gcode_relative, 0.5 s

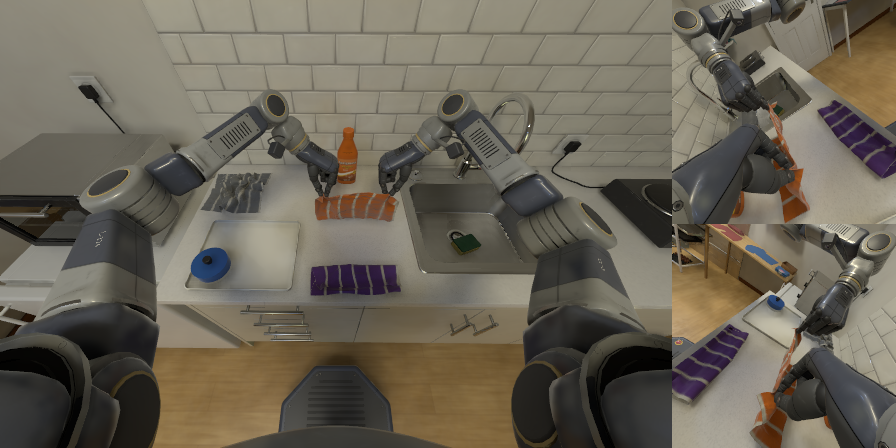R 565 -150 1107, -10 0 -99, 1 100 0, 0, tips 15 41 124, 16 55 125, 7 45 64, -10 43 57, -22 42 52. L 566 31 1107, -10 1 -100, 0 100 1, 0, tips 15 -39 126, 17 -52 126, 6 -45 64, -10 -42 57, -22 -42 51. Base. Head 0 52. Camera 111 -1 1540, 62 0 -79, 0 -100 0

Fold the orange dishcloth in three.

T1 G91 G1 X-41.8 Y0.2 Z-20.2 A0.1 B10.5 C0.4 S0.0
T2 G91 G1 X-40.9 Y0.7 Z-20.9 A-0.1 B10.8 C0.1 S0.0
